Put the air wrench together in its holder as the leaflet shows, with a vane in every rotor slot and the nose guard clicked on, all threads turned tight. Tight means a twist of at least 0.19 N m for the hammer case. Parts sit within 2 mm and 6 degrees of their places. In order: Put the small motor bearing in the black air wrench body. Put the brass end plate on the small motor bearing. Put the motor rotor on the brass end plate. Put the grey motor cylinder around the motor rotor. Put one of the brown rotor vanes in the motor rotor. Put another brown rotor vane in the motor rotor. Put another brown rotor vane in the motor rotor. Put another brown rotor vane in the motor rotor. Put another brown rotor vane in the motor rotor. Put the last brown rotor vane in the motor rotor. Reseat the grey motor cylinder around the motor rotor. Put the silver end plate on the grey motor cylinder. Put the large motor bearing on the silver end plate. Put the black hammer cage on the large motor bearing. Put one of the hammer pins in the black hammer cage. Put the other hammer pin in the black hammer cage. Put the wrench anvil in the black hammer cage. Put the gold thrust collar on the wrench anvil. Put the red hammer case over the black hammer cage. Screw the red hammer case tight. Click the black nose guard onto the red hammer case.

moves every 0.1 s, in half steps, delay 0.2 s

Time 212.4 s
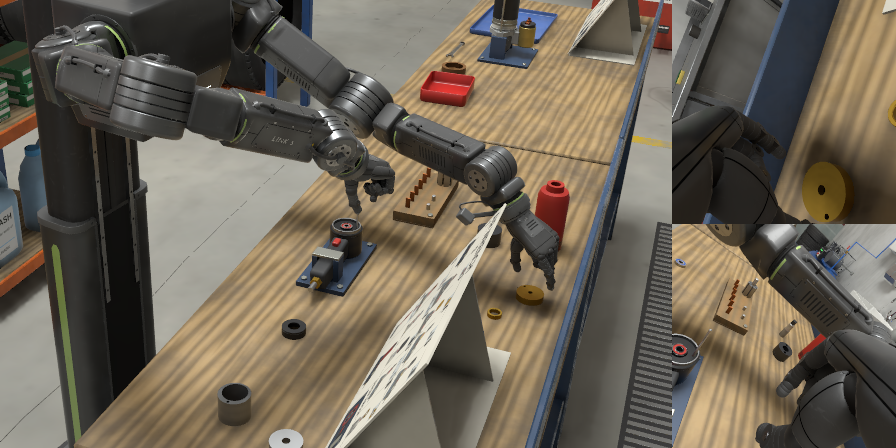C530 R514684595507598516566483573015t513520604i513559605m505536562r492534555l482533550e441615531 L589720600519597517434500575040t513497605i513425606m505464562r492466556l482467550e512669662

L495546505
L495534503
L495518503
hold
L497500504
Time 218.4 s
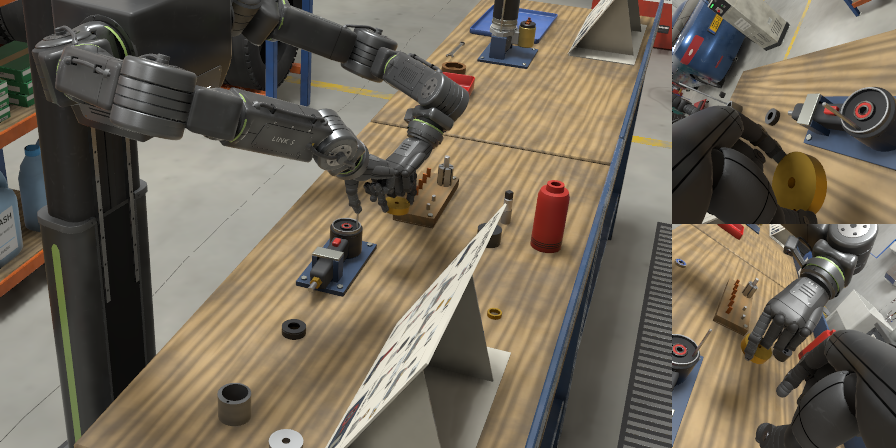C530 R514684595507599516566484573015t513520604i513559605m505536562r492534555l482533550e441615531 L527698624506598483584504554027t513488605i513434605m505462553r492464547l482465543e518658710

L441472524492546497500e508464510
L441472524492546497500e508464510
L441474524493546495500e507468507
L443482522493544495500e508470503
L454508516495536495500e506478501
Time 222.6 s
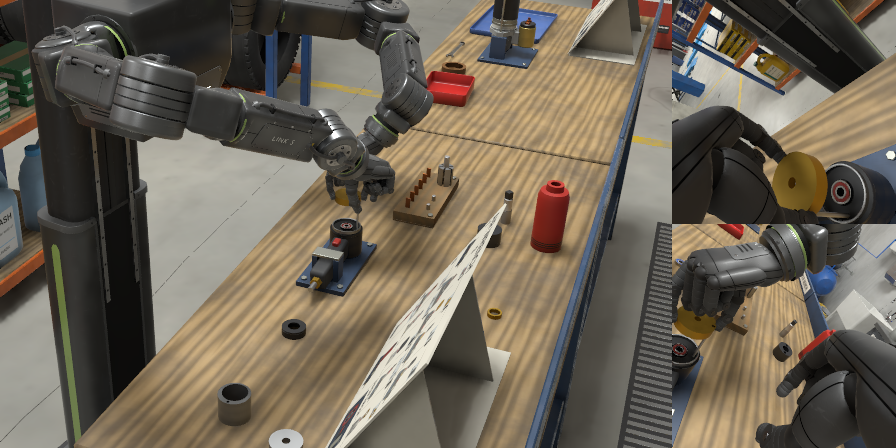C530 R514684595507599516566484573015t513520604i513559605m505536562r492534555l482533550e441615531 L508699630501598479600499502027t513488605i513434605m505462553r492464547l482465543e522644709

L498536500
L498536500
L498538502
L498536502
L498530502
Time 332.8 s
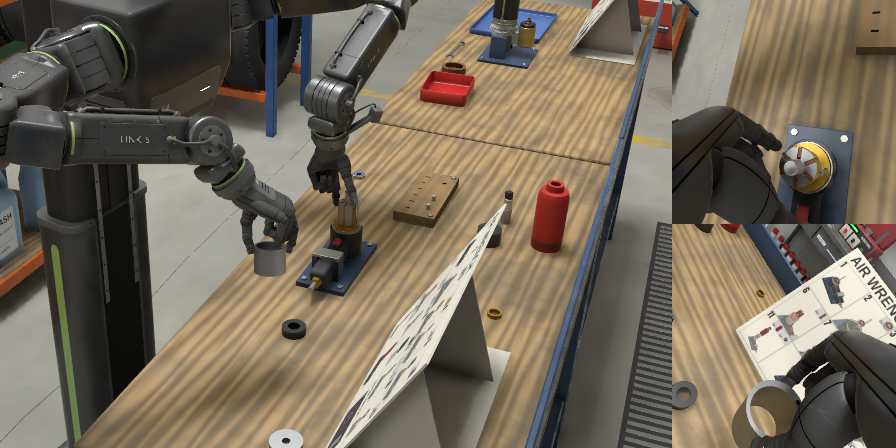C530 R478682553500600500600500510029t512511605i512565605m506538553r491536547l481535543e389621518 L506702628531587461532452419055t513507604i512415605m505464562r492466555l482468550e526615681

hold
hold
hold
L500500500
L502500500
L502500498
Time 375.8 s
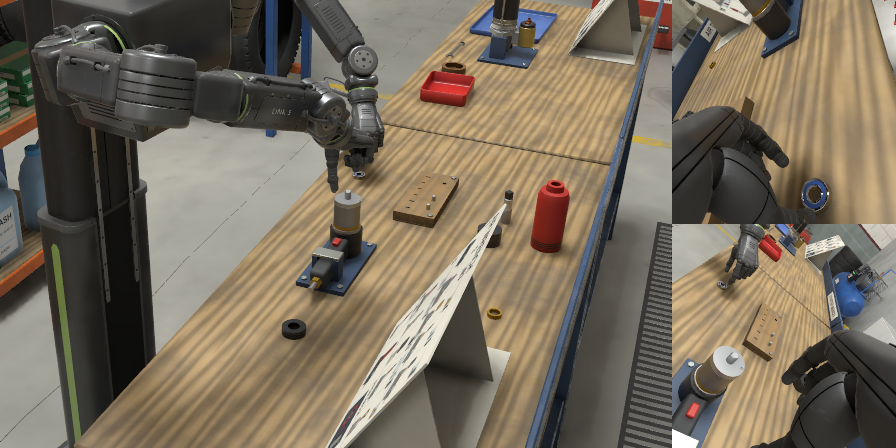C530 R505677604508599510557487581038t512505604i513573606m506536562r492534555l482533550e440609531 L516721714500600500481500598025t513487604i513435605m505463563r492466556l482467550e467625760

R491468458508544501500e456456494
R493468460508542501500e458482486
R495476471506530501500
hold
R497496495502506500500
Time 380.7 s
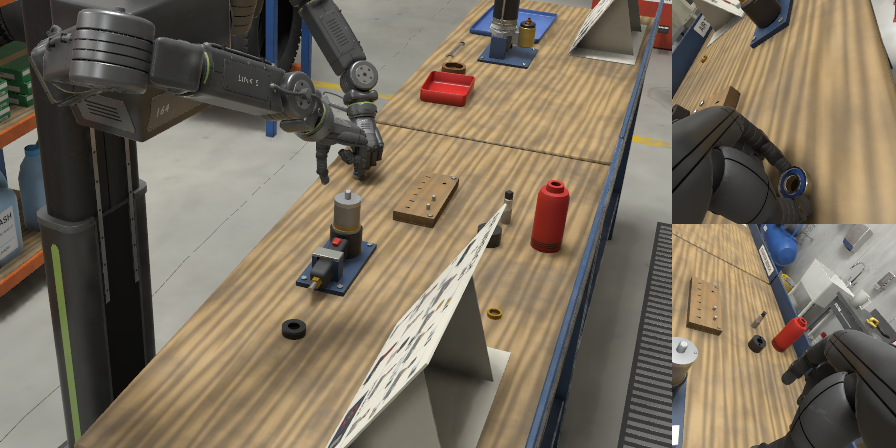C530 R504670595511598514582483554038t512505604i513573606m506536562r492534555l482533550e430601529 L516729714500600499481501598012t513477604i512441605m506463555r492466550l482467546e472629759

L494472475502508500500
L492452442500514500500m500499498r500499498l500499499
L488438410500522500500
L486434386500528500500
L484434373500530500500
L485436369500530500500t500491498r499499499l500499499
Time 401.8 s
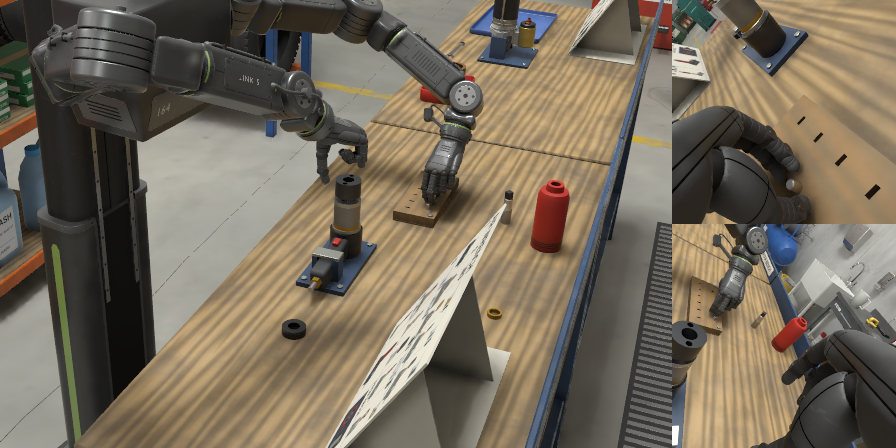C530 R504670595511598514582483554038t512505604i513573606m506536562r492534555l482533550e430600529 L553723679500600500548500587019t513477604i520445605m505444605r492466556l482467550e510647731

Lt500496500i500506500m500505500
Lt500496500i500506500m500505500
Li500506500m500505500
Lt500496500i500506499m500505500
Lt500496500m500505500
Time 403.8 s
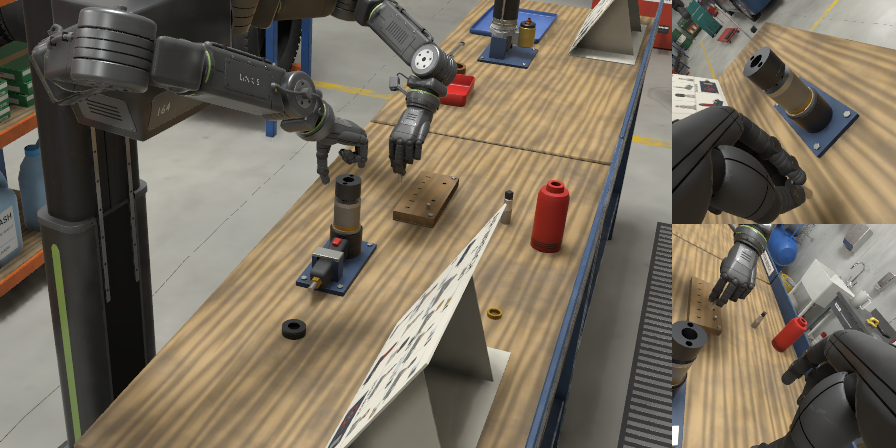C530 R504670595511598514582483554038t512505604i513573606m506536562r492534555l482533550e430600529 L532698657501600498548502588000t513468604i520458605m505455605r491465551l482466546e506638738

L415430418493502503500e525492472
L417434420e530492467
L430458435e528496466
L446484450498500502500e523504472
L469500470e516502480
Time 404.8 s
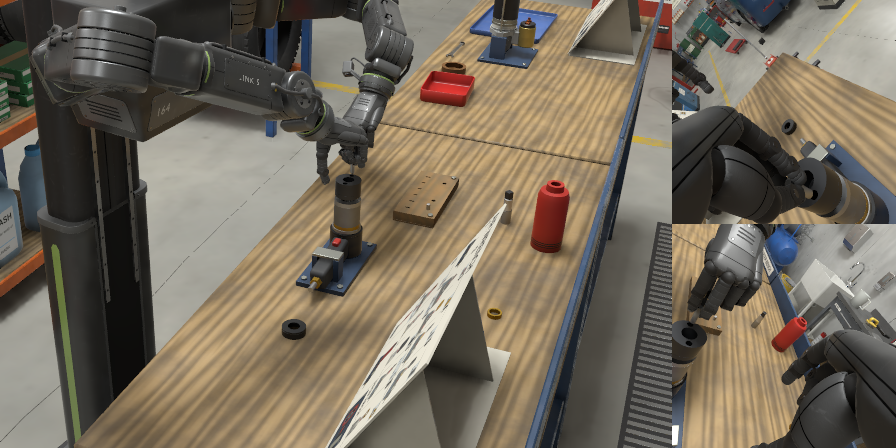C530 R504670595511598514582483554038t512505604i513573606m506536562r492534555l482533550e430600529 L509683635500600494549506587000t513468604i520458605m505455605r491465551l482466546e513636730

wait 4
L498500502
hold
hold
hold
L496500499502500502500
L496502499501500504500
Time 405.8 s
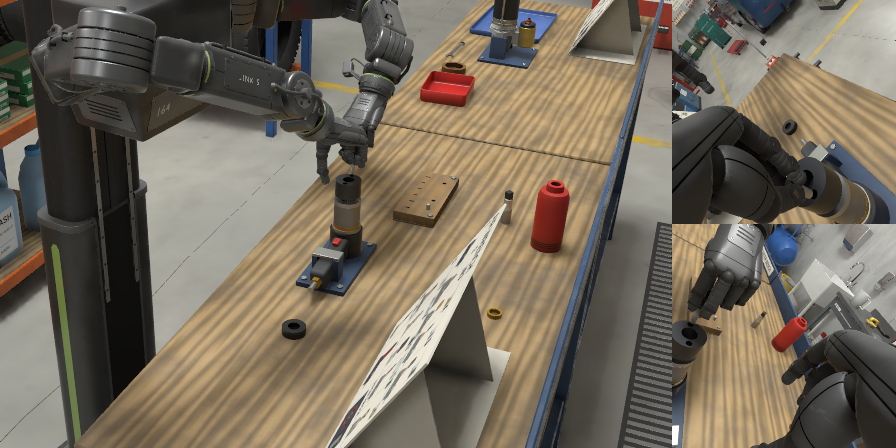C530 R504670595511598514582483554038t512505604i513573606m506536562r492534555l482533550e430600529 L509683635500600493549506587000t513468604i520458605m505455605r491465551l482466546e512637731

L496504499
L498506500499500504500
L498506500
L498506502
L498506502
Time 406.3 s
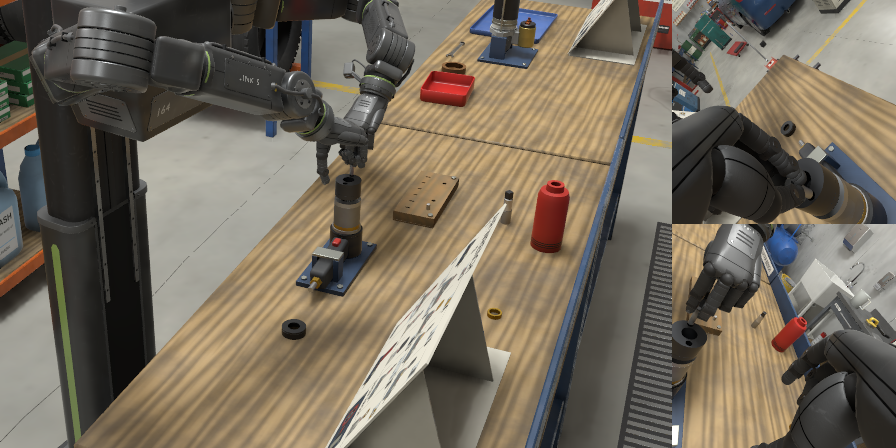C530 R504670595511598514582483554038t512505604i513573606m506536562r492534555l482533550e430600529 L509684635497600493548507587000t513468604i520458605m505455605r491465551l482466546e512637730

L498506502
L498504500
Lt500497499
hold
hold
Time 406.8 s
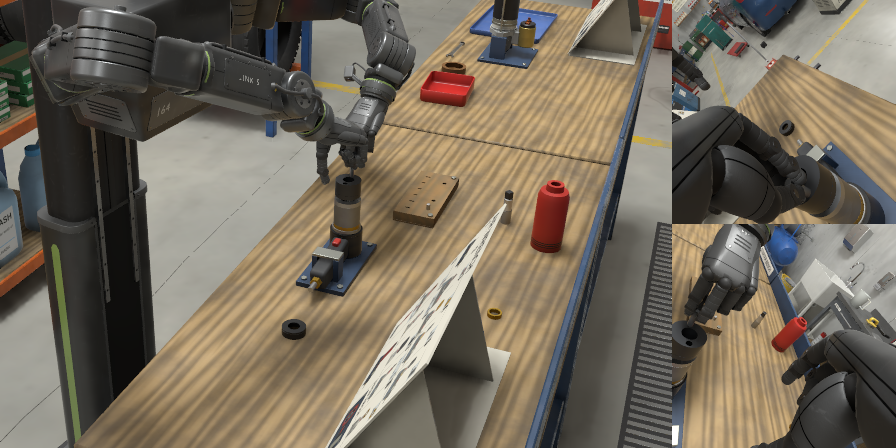C530 R504670595511598514582483554038t512505604i513573606m506536562r492534555l482533550e430600529 L509685635497600493548508587000t513468604i520459605m505455605r491465551l482466546e512638730

L498506498504500499500
L498512498506500499500
L496518497506500499500
L496520499
L496514499
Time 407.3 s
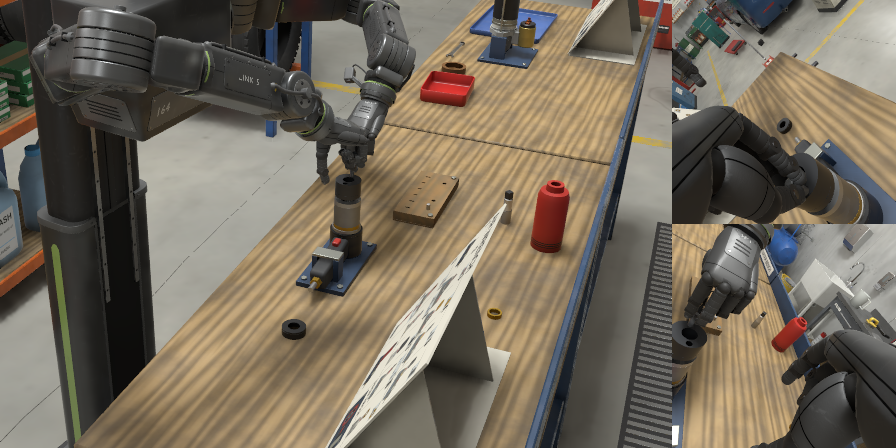C530 R504670595511598514582483554038t512505604i513573606m506536562r492534555l482533550e430600529 L509687635497600495548506587000t513468604i520459605m505455605r491465551l482466546e513638729

hold
hold
L498500500
hold
hold
Lt500498500i500501500m500501500
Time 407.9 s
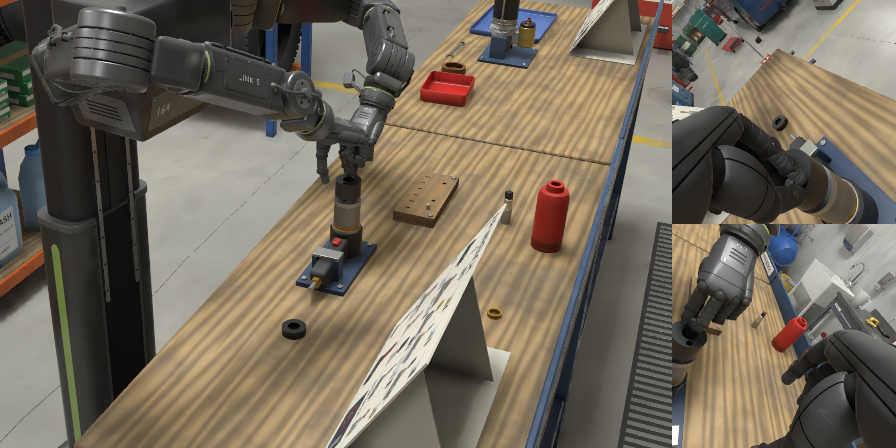C530 R504670595511598514582483554038t512505604i513573606m506536562r492534555l482533550e430600529 L509689635497600496548505587000t513468604i520459605m505456605r491465551l482466546e513639729

Lt500502500i501495501m501496500r500500502l500500501
Lt500507500i501489500m501491500
L498496500t500508500i501485501m500490500l500500501
L501474504i501486500m500492500r500500502l500500501
L510456510i499491499m500496500l500500501
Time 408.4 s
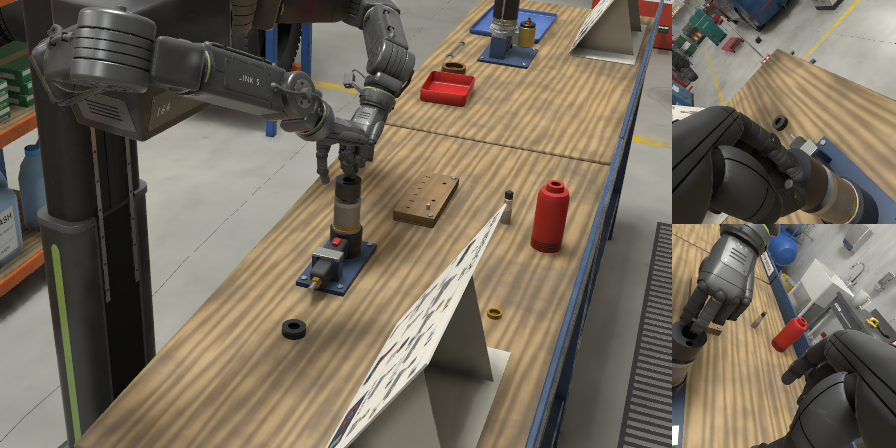C530 R504670595511598514582483554038t512505604i513573606m506536562r492534555l482533550e430600529 L509689635497600496548505587008t513472604i521453605m506450605r491465552l482466547e513639729

L535472533i499498499r500500502l500500501
L562506554502500498500i499501500l500500501
L581540571
L588556579504500499500r500501501l501500501
L589560581
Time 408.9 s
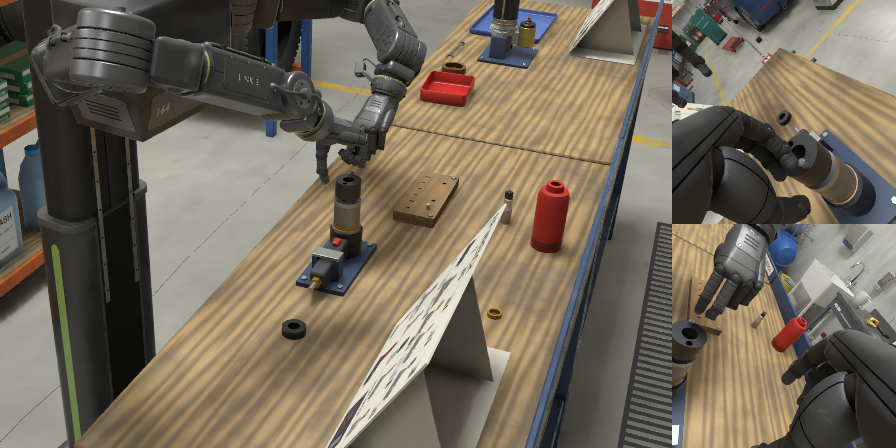C530 R504670595511598514582483554038t512505604i513573606m506536562r492534555l482533550e430600529 L518687642498600497548504587020t513477604i520444605m505444605r491466555l481466549e510637733

L589562581505500497500
L589562579l500501501e498506502
L589562579505500495500
L586568576
L579576571
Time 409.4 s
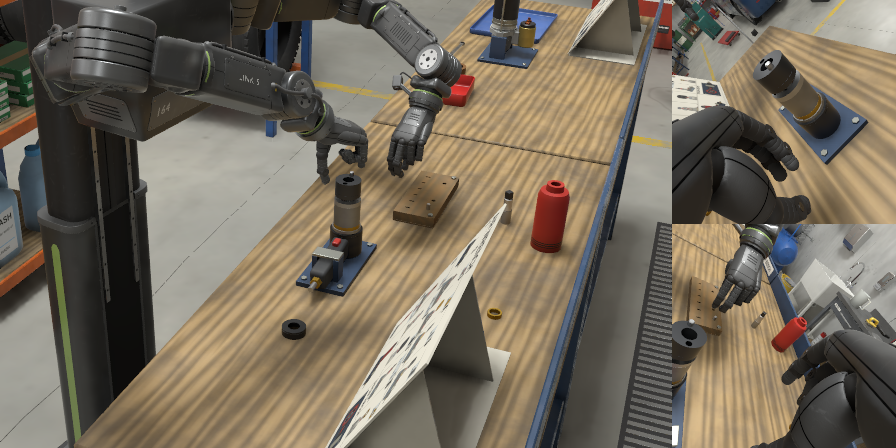C530 R504670595511598514582483554038t512505604i513573606m506536562r492534555l482533550e430600529 L535699657498600498548503587020t513477604i520444605m505444605r491467556l482467550e508639736

L560592553503500496500
L536604535
L516592515
L503568505
L498536500
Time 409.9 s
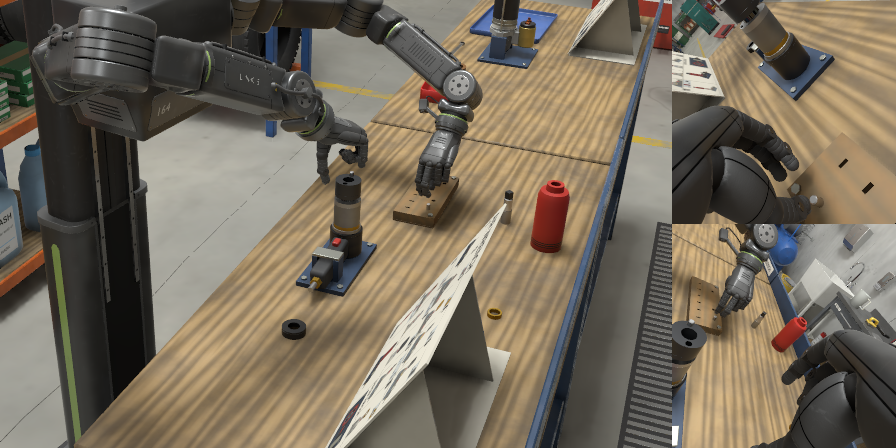C530 R505670595511598514582483554038t512505604i513573606m506536562r492534555l482533550e430600529 L550719670499600499548501587020t513477604i520444605m505444605r491467556l482467550e510646731

hold
hold
hold
hold
Lt500496500i500504500m500504500
hold
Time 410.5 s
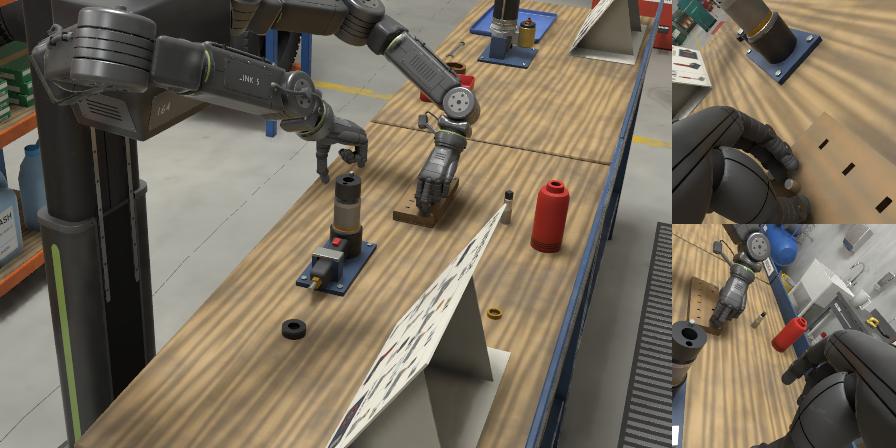C530 R504670595511598514582483554038t512505604i513573606m506536562r492534555l482533550e430600529 L550724670500600500548500587020t513477604i520444605m505444605r491467556l482467550e511648730

L498500498t500496500i500504500m500505500
Lt500496500i500504500m500505500
Lt500495500i500504500m500505500
Li500504500m500505500
Lt500494500i500504500m500505500
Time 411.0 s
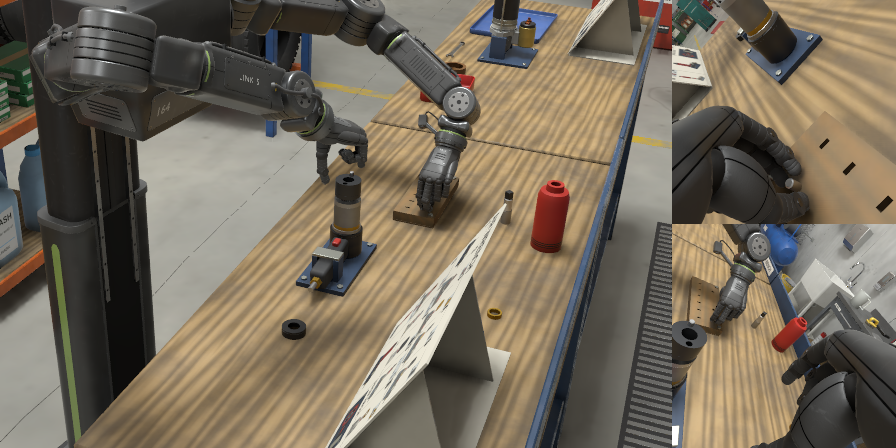C530 R504670595511598514582483554038t512505604i513573606m506536562r492534555l482533550e430600529 L550723670500600500548500588011t513474605i520450605m505450605r491467556l482467550e511648729

Lt500494499i500504500m500505500
Lt499493499i500505500m500504500
Lt499493499m499500500
L494484497t500495498i499501499m500502499
L492456497t500494497i499501498m500503498r500500498l501499498e500476510
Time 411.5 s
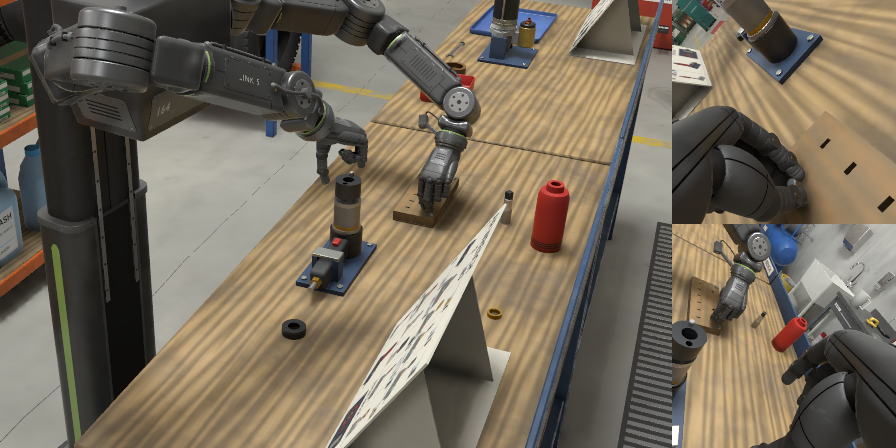C530 R504670595511598514582483554038t512505604i513573606m506536562r492534555l482533550e430600529 L550723670500600500548500588001t513469605i521455606m505456606r491467556l482467550e511648729

L479428482t501493498i499503499m500505499
L455414457498500502500r500500497
L432410435t500494499l500500498
L418412422495500503500r500500498
L415412420r500499498l500500498
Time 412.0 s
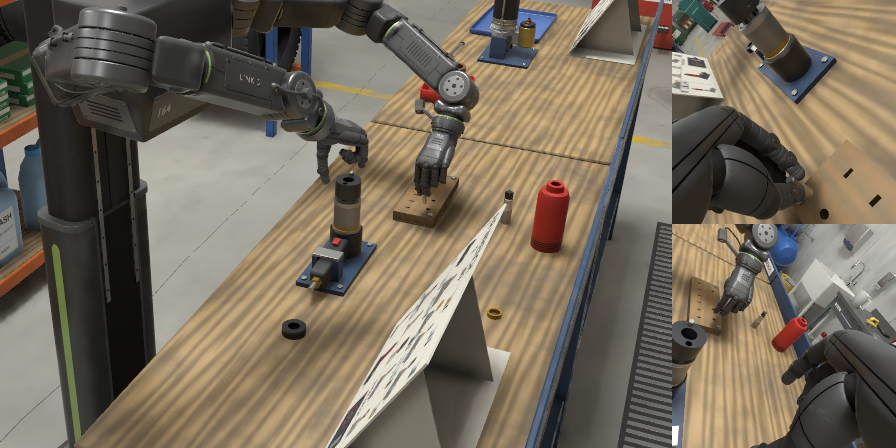C530 R505670595511598514582483554038t512505604i513573606m506536562r492534555l482533550e430600530 L546713666500600500548500588000t513466604i520454606m505459605r491467553l482466548e510643732

L415412418495500503500m500501499
L413414417495500503500
L413412417493500503500
L413414417e520482477
L413414417495500503500
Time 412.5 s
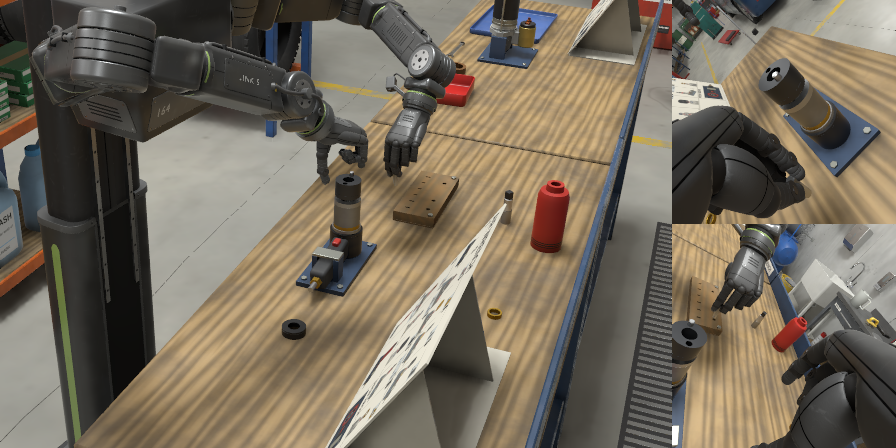C530 R504670595511598514582483554038t512505604i513573606m506536562r492534555l482533550e430600530 L529695649499600497548503588000t513466605i520454606m505460605r492466551l482466546e509639734

L412418415495502503500
L410426415495502505500
L423462429495500503500
L449514454
L473544479498500502500
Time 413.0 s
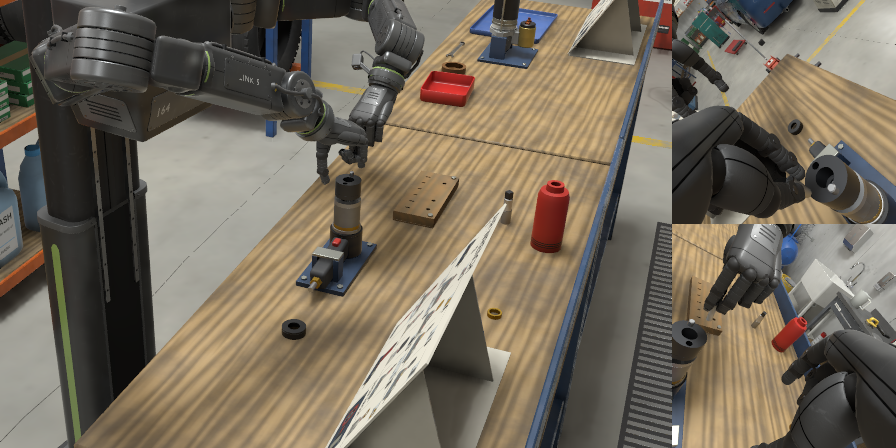C530 R504670595511598514582483554038t512505604i513573606m506536562r492534555l482533550e430600530 L511678632498600495549506587000t513466605i520454606m505460605r492466551l482466546e515636727

L489538494
L496518499
hold
hold
hold
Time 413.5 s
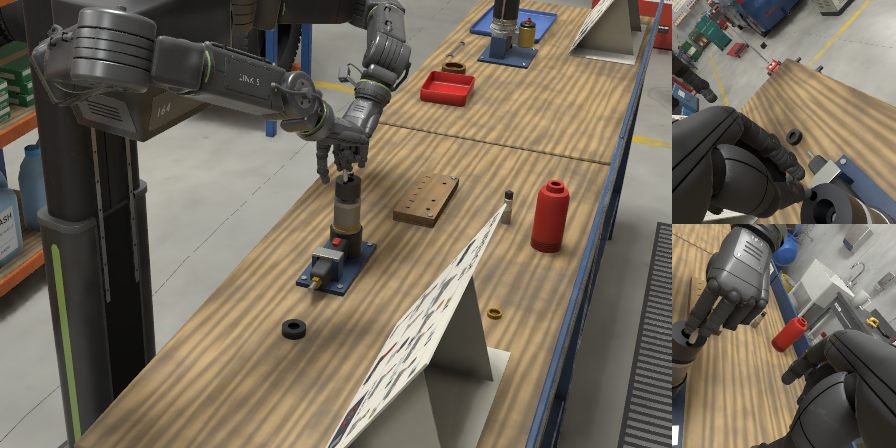C530 R504670595511598514582483554038t512505604i513573606m506536562r492534555l482533550e430600530 L506683627496600493549507587000t513466605i520454606m505460605r492466551l482466546e517638723

L500502498507500507500
L502502498514500513500
L503502496514500513500
L500500498
hold
hold
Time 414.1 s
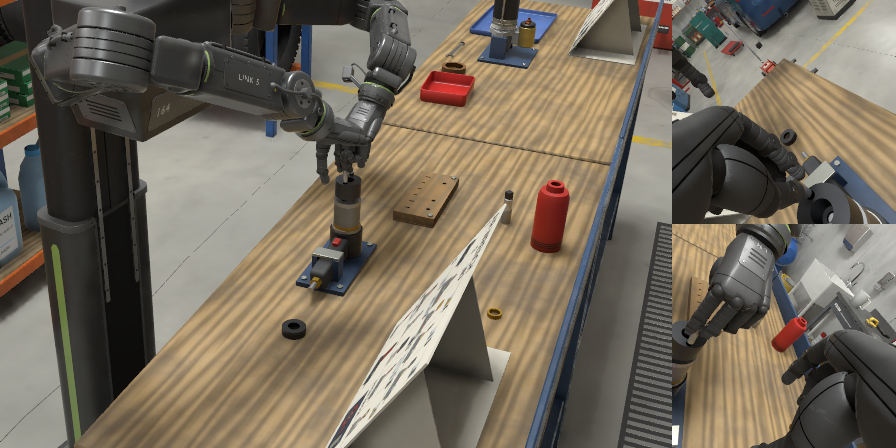C530 R504670595511598514582483554038t512505604i513573606m506536562r492534555l482533550e430600529 L507684627491600499548505587000t513466605i521454606m505460605r492466551l482466546e518639721

hold
hold
L500500502498500502500
L499500504495500503500
L499504504
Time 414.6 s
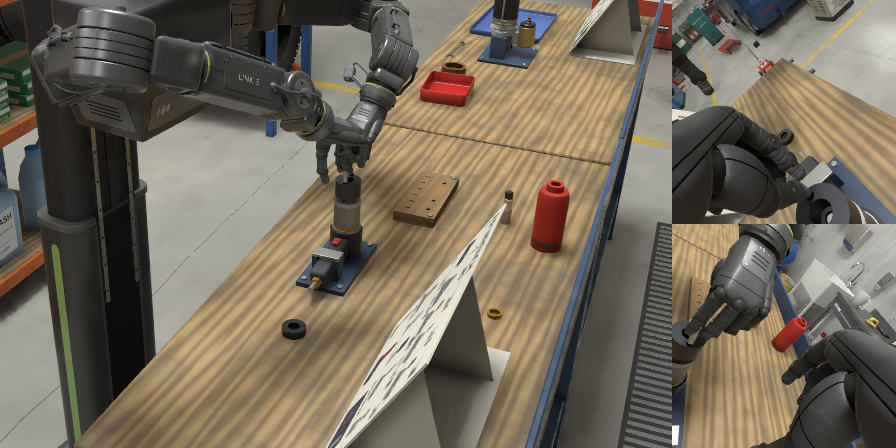C530 R504670595511598514582483554038t512505604i513573606m506536562r492534555l482533550e430600530 L507684627490600500548505587000t513466605i521454606m505460605r492466551l482466546e519639720

L498506502497500504500
L498508502
L498506500
L498504500
hold
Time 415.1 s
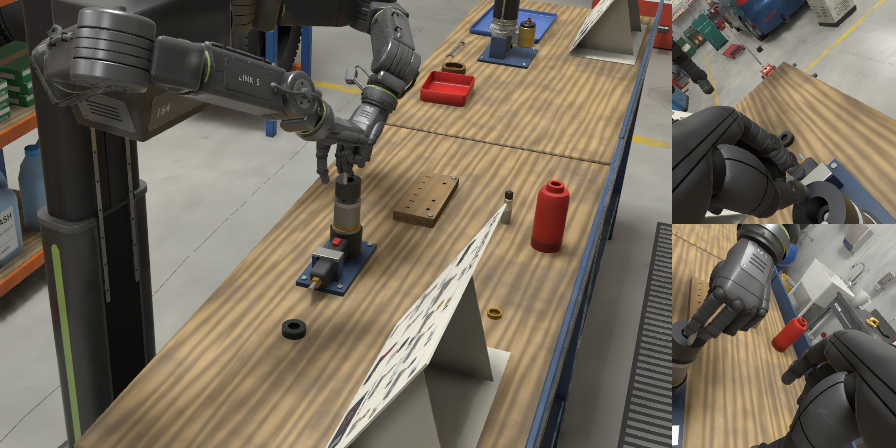C530 R504670595511598514582483554038t512505604i513573606m506536562r492534555l482533550e430600530 L507685628488599498548508587000t513466605i521454606m505460605r492466551l482466546e518640721

hold
hold
L498506500502500498500
L498514500505500497500
L498520500e506496491
L498520500504500499500e504502491
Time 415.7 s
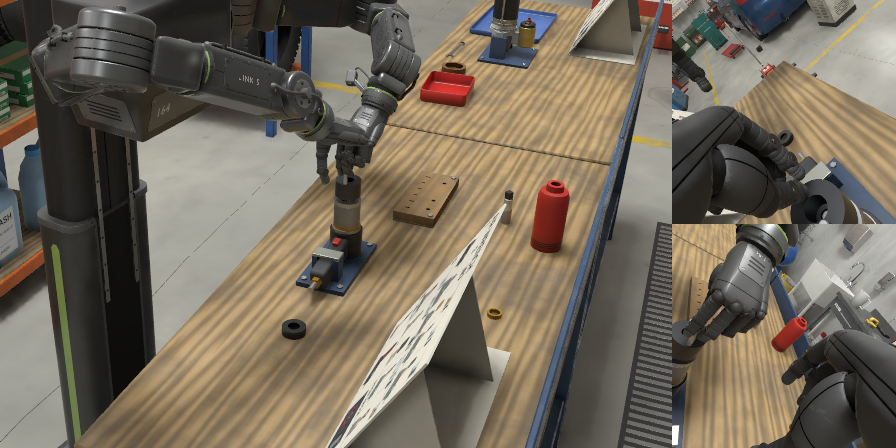C530 R504670595511598514582483554038t512505604i513573606m506536562r492534555l482533550e430600529 L507686628488599499548506587000t513466605i521454606m505460605r492466551l482466546e518640721

L498514500e503500494
hold
hold
hold
hold
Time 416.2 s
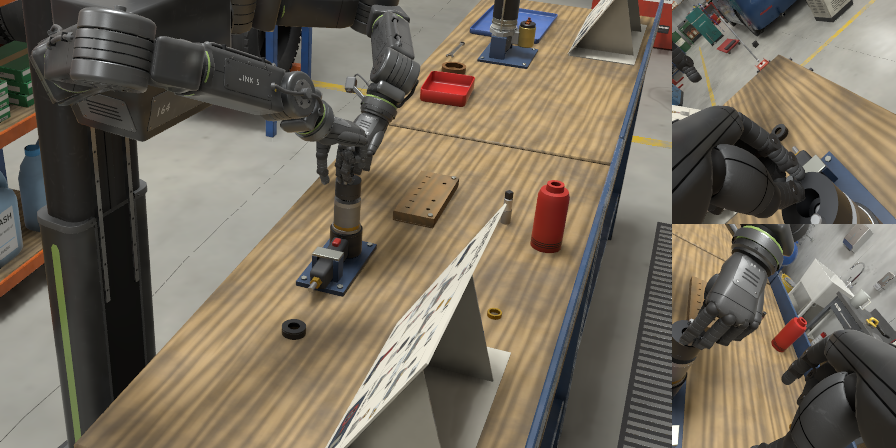C530 R504670594511598514582483554038t512505604i513573606m506536562r492534555l482533550e430600529 L507689627489599501548505588000t513466605i521454606m505460604r492466551l482466546e519640720

Lt500496498i499503498m500499500
Lt500501499i499499499m500494501r500500502l500500501
Lt500507500i500494499m500488501r500499503l501501502
L498496500t500509501i500494500m500487502r500500503l501502503
L498484500t500507501i500495500m500488502
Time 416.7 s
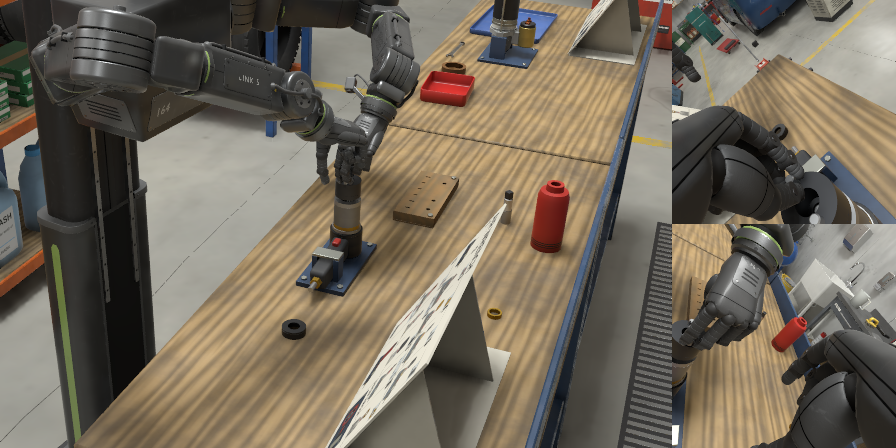C530 R504670595511598514582483554038t512505604i513573606m506536562r492534555l482533550e430600530 L507689628489599501548505588001t513468604i520451605m505457604r492466553l482467547e518640720

L498470500m500491501r500500501l500500502
L498460500m500498500r500500501
L496458499m500501500
L496470501
L498482502
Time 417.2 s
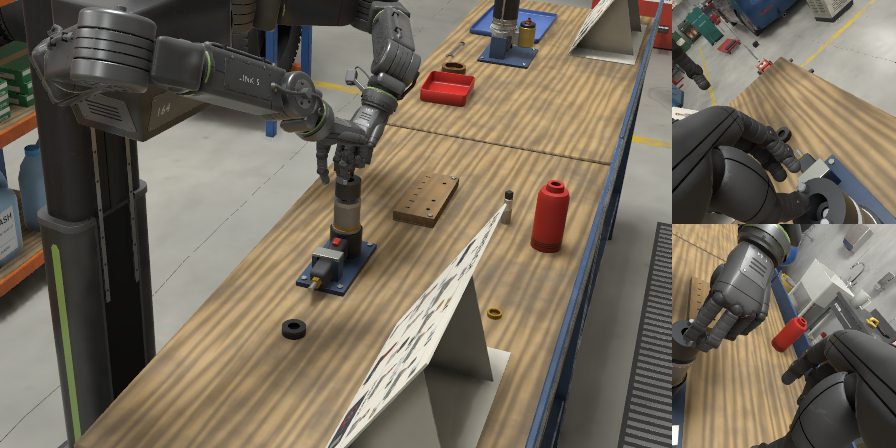C530 R504670595511598514582483554038t512505604i513573606m506536562r492534555l482533550e430600529 L507684627489599501548505588016t513475605i520446605m505445605r492466555l482468550e519638720

hold
L498498500
hold
hold
Lt500501500i500499500m500501500
Lt499509501i499490502m500507495
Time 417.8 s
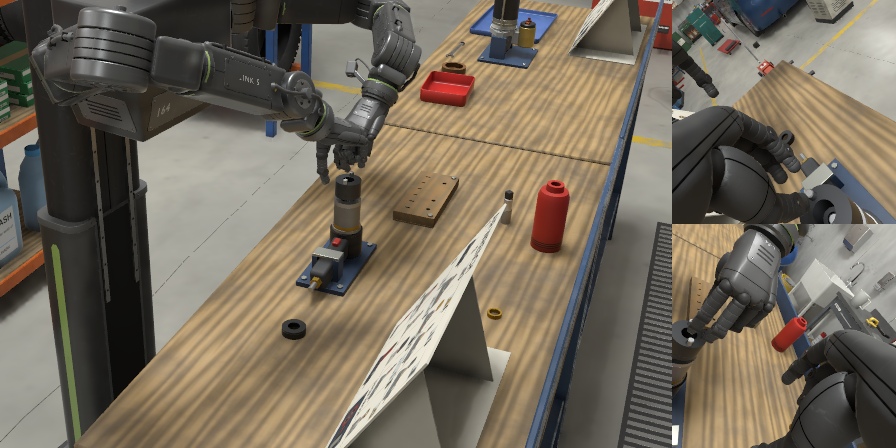C530 R504670595511598514582483554038t512505604i513573606m506536562r492534555l482533550e430600529 L507682628489599501548505588016t513475605i520446605m505446605r492466555l482468550e519637720

Lt499521502i496477502m499516480
Lt500530499i494471499m500516466
Lt500527497i494476496m500509466
Li498487496m500500481
Lt500508498i498495498m501501493
Lm501500496
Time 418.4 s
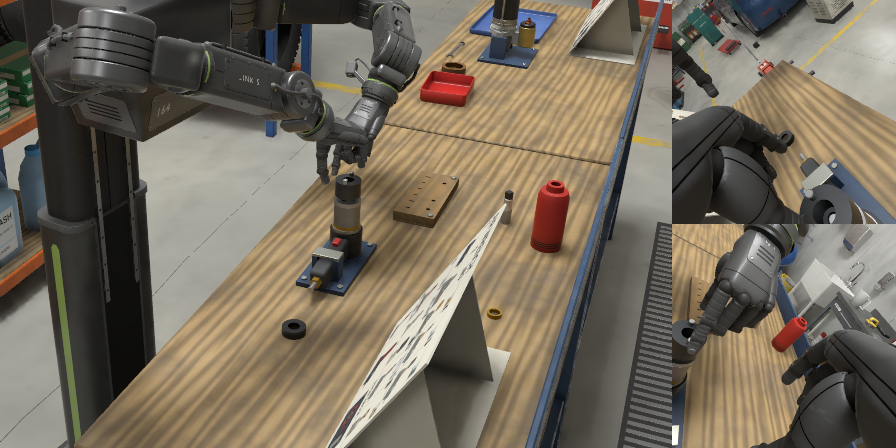C530 R504670595511598514582483554038t512505604i513573606m506536562r492534555l482533550e430600529 L507682628489599501548505588055t512506605i514414605m505464568r492466555l482468550e519637720

hold
hold
L528506515500490498500t500495501i499511501
L558514531502478498500t500489501i499516501
L589522546503466496500t500488501i500515501
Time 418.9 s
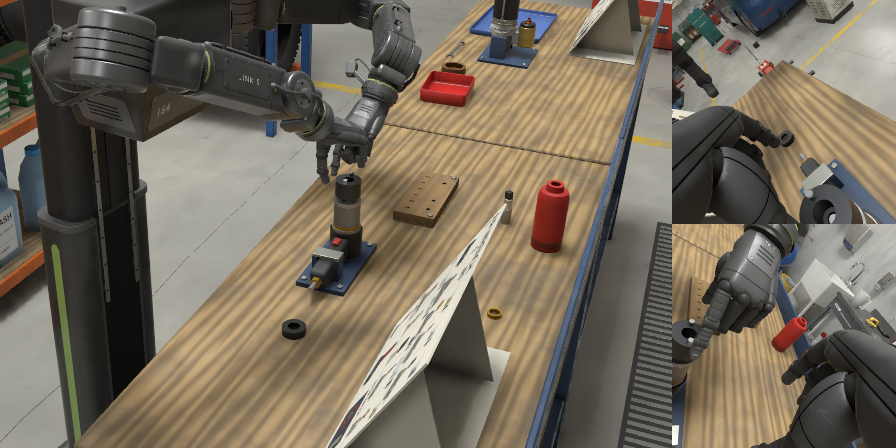C530 R504670595511598514582483554038t512505604i513573606m506536562r492534555l482533550e430600529 L507682628489599501548505588061t512511603i513411604m506464562r492466555l482468550e519637720

L606526556503462494500t500487500i500513500
L615530561503458494500t500488500i500513500
L617530562505458493500t500488500i500512500
L617530562505456493500t500489500i500505500e483494525
L617530560503456492500t500490500i500505500
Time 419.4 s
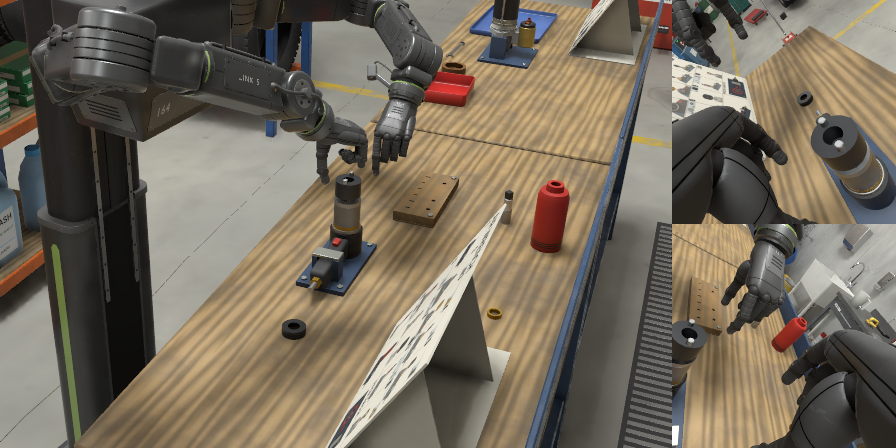C530 R504670595511598514582483554038t512505604i513573606m506536562r492534555l482533550e430600529 L527687637490600500525502597029t512492604i512436605m506464562r492466555l482468550e513638729

L617530560503456492500t500502500i500502500
L617530560503458492500t500499499i501508499m500500498r500500499l500499499
L617530562503458492500t500497500i500501500m499500500r500501500l500499500
L617528560501456492500l500500501
L617528560501456492500t500496500m500500501
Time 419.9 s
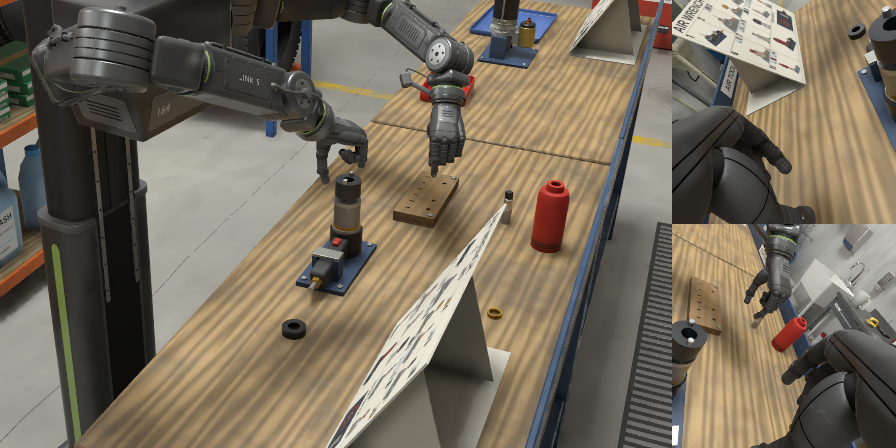C530 R504670595511598514582483554038t512505604i513573606m506536562r492534555l482533550e430600529 L552694650494600500495499600018t512484604i513444605m506464561r492466555l482467549e511638731

L617528560501456494500i500503500
L617528560501456494500t501496499i501505499m500500498r500499498l500500498e519510471
L614530557501458492500t500499500i500501500m500500501r500499500l501500500e523512463
L593538547503464492500i500497500m500500501r500500501
L567542534503474494500l500500501
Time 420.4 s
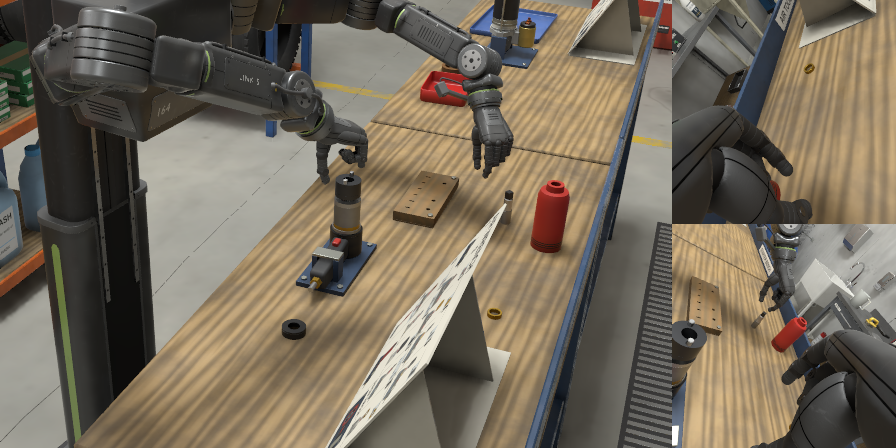C530 R504670595511598514582483554038t512505604i513573606m506536562r492534555l482533550e430600530 L575699661497600500467499594012t513479604i513445605m505464561r492466555l482467550e513640729

L535534519
L515516507
hold
L498498498500498498500
hold
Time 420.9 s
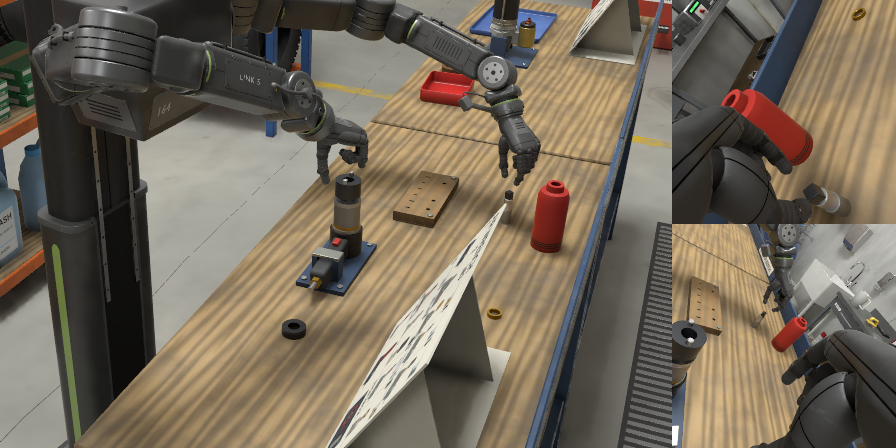C530 R505670595511598514582483554038t512505604i513573606m506536562r492534555l482533550e430600529 L589707669499600500451499587013t513479604i513442605m505464562r492466556l482467550e516643723

hold
hold
L496518499500498500500
L496538497498496498500
L496548497
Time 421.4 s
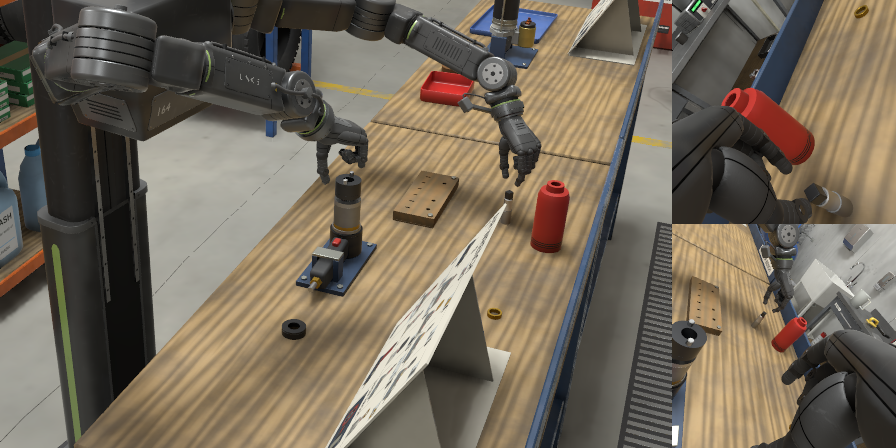C530 R505670595511598514582483554038t512505604i513573606m506536562r492534555l482533550e430600529 L589707668500600500450500587013t513479604i513442605m505464562r492466556l482467550e516643723

L496542499500496498500
L496526499500498500500
L496514499
hold
hold
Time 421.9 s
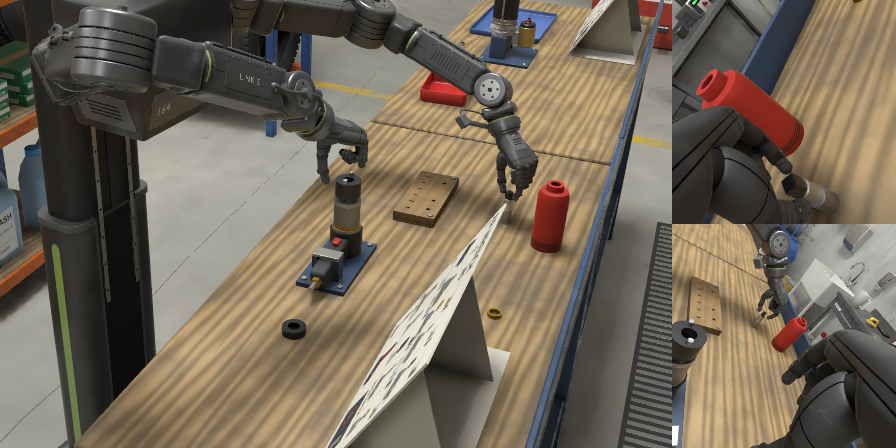C530 R505670595511598514582483554038t512505604i513573606m506536562r492534555l482533550e430600529 L589715668500600500448500586013t513479604i513442605m505464562r492466556l482467550e516647721

hold
hold
hold
L496496499
hold
hold
L496496497
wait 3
Lt500497500i500501500
L498498502t500495500i500504500
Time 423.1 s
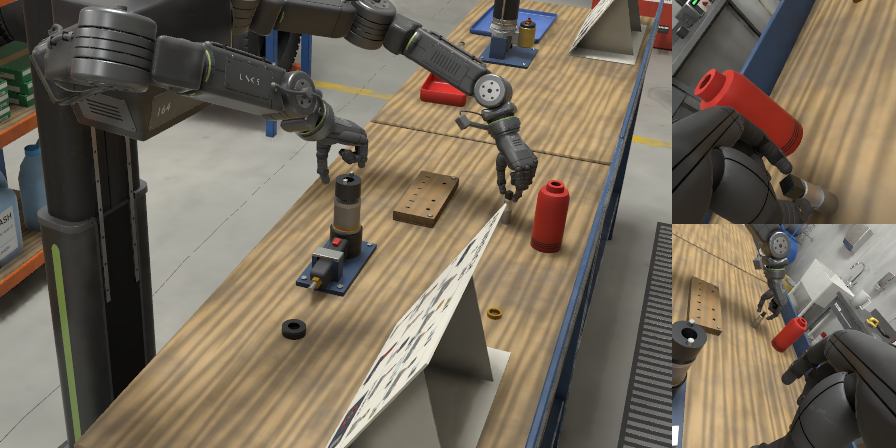C530 R505670595511598514582483554038t512505604i513573606m506536562r492534555l482533550e430600529 L589715668500600500448500585013t513479604i513442605m505464562r492466556l482467550e516647721

Lt500495500
Lt500496500i500504500
Lt500496500i500504500
Lt500496500i500504500
Lt500496500i500504500
Lt500501500i501504500
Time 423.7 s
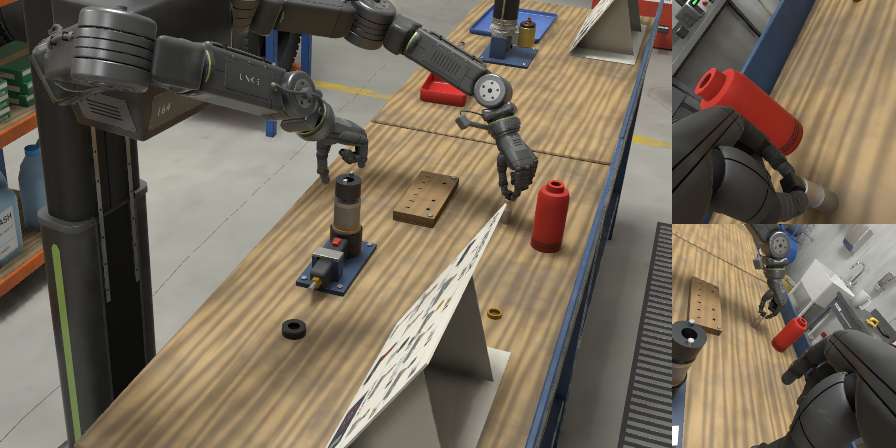C530 R504670595511598514582483554038t512505604i513573606m506536562r492534555l482533550e430600529 L589715668500600500448500586004t513472604i513448605m505464562r492466556l482467550e516647721

Lt500497499i500503499
Lt501492497i501507497m500500498r500500498l500500498
L494494497t501487496i501510496m500500497l501500498
L481476493500504500500r500500497
L462456483500512500500m500500497l501499498
L434438470500522500500r500500498l501500498
